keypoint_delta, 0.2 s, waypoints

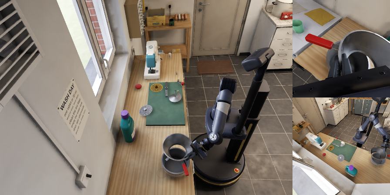R 141 1183 619, -78 59 -21, -54 -46 70, 7. Base. Camera 1371, -7 70 71, 99 10 0

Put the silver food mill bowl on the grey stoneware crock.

R490500479496497507504503497 B500500500
